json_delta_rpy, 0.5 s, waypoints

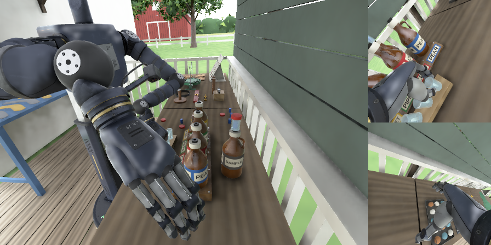R 631 -441 347, 0 0 -100, 95 -30 0, 96, tips 15 -26 115, 21 120 115, 4 120 116, -13 121 113, -28 116 93. L 358 -61 84, 0 0 -100, -95 32 0, 24, tips 15 -29 124, 24 -67 126, 6 -67 125, -10 -40 62, -21 -40 56. Base. Camera 753 -597 583, -37 80 -48, 92 39 -6

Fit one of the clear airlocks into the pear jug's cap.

{"right": {"position": {"x": 0.1, "y": 0.1, "z": 0.0}, "thumb": {"thumb_x": 0.0, "thumb_y": -0.2, "thumb_z": -0.1}, "index": {"index_x": -0.1, "index_y": 0.0, "index_z": 0.0}, "ring": {"ring_x": 0.0, "ring_y": 0.2, "ring_z": -0.1}, "little": {"little_x": -0.2, "little_y": 1.4, "little_z": -0.8}}, "left": {"position": {"x": 0.1, "y": -0.2, "z": 14.4}, "grip": 0.09, "thumb": {"thumb_x": 2.3, "thumb_y": -23.9, "thumb_z": -8.7}, "index": {"index_x": -2.1, "index_y": 15.9, "index_z": -5.0}, "middle": {"middle_x": -0.3, "middle_y": 12.2, "middle_z": -4.1}, "ring": {"ring_x": 0.1, "ring_y": -0.9, "ring_z": -4.1}, "little": {"little_x": -0.3, "little_y": -1.0, "little_z": -3.5}}}
